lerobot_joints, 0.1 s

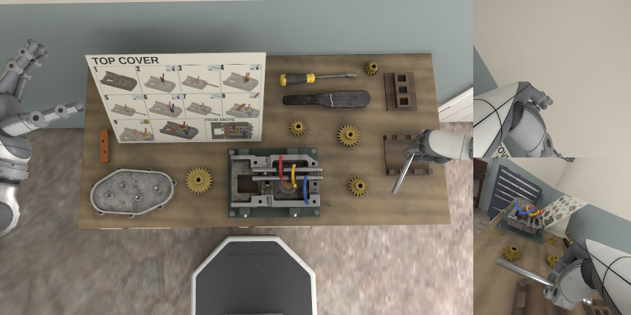R joints 14 73 -40 80 -46 57 89, 495 -414 78, -2 22 -97, 38 90 20, 0, tips 17 40 133, 17 63 134, 7 48 68, -11 46 60. L joints -21 92 9 125 -49 -19 -130, 548 346 510, 60 -80 9, -80 -60 3, 104, tips 9 10 133, 25 -112 135, 7 -113 135, -11 -113 131. Torso joints 816. Base. Camera 318 53 1051, 18 1 -98, -1 -100 -1
{"right_j1.pos": 14.2, "right_j2.pos": 72.7, "right_j3.pos": -39.8, "right_j4.pos": 79.8, "right_j5.pos": -46.2, "right_j6.pos": 56.6, "right_j7.pos": 88.7, "right_grip.pos": 0, "right_thumb_x.pos": 16.9, "right_thumb_y.pos": 40.3, "right_thumb_z.pos": 133.3, "right_index_x.pos": 17.1, "right_index_y.pos": 63.4, "right_index_z.pos": 134.4, "right_middle_x.pos": 6.8, "right_middle_y.pos": 48.2, "right_middle_z.pos": 67.7, "right_ring_x.pos": -10.8, "right_ring_y.pos": 46.4, "right_ring_z.pos": 60.0, "left_j1.pos": -21.0, "left_j2.pos": 91.6, "left_j3.pos": 8.9, "left_j4.pos": 125.3, "left_j5.pos": -49.0, "left_j6.pos": -19.4, "left_j7.pos": -130.3, "left_grip.pos": 100, "left_thumb_x.pos": 8.8, "left_thumb_y.pos": 9.9, "left_thumb_z.pos": 133.1, "left_index_x.pos": 24.9, "left_index_y.pos": -112.5, "left_index_z.pos": 134.8, "left_middle_x.pos": 6.5, "left_middle_y.pos": -112.5, "left_middle_z.pos": 135.3, "left_ring_x.pos": -11.4, "left_ring_y.pos": -113.2, "left_ring_z.pos": 131.3, "t1.pos": 816.5, "forward.pos": 0.0, "left.pos": 0.0, "turn_left.pos": 0.0}

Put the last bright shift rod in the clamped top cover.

{"right_j1.pos": -0.2, "right_j2.pos": 71.6, "right_j3.pos": -29.8, "right_j4.pos": 91.2, "right_j5.pos": -42.4, "right_j6.pos": 42.0, "right_j7.pos": 89.9, "right_grip.pos": 0, "right_thumb_x.pos": 19.2, "right_thumb_y.pos": 64.9, "right_thumb_z.pos": 122.7, "right_index_x.pos": 21.9, "right_index_y.pos": 39.3, "right_index_z.pos": 123.8, "right_middle_x.pos": 6.7, "right_middle_y.pos": 48.2, "right_middle_z.pos": 68.0, "right_ring_x.pos": -10.7, "right_ring_y.pos": 46.5, "right_ring_z.pos": 60.0, "left_j1.pos": -20.9, "left_j2.pos": 91.6, "left_j3.pos": 8.7, "left_j4.pos": 125.3, "left_j5.pos": -49.1, "left_j6.pos": -19.5, "left_j7.pos": -130.3, "left_grip.pos": 100, "left_thumb_x.pos": 8.8, "left_thumb_y.pos": 9.9, "left_thumb_z.pos": 133.1, "left_index_x.pos": 24.9, "left_index_y.pos": -112.5, "left_index_z.pos": 134.8, "left_middle_x.pos": 6.5, "left_middle_y.pos": -112.5, "left_middle_z.pos": 135.3, "left_ring_x.pos": -11.4, "left_ring_y.pos": -113.2, "left_ring_z.pos": 131.3, "t1.pos": 817.4, "forward.pos": 0.0, "left.pos": 0.0, "turn_left.pos": 0.0}
